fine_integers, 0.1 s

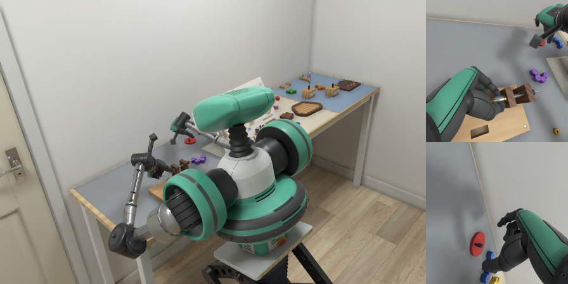R 764 -316 866, 13 -66 -74, 98 18 1, 54, tips 15 0 124, 15 94 125, 6 44 74, -10 40 66, -21 39 60. L 536 -51 880, -26 -73 -63, -93 1 37, 3, tips 15 -34 124, 16 -59 125, 7 -45 63, -10 -43 56, -22 -42 51. Base. Camera -600 697 1773, 65 -57 -50, -69 -72 -6
76369,-31647,86607,16046,19252,-6038,5388,1513,-31,12435,1527,9357,12543,624,4358,7428,-992,4012,6599,-2137,3933,5963,53596,-5077,87979,17374,-14858,3875,314,1506,-3361,12412,1568,-5885,12535,664,-4464,6268,-991,-4253,5586,-2205,-4219,5068,0,0,0

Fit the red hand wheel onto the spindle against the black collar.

76777,-33691,83292,16092,19175,-6153,5351,1510,-23,12437,1530,9373,12542,626,4288,7351,-999,4014,6612,-2111,3935,5965,53619,-5122,87969,17370,-14853,3873,0,1710,-4945,11861,1852,-4366,11985,660,-4467,6261,-1006,-4202,5650,-2178,-4217,5060,3,-11,0
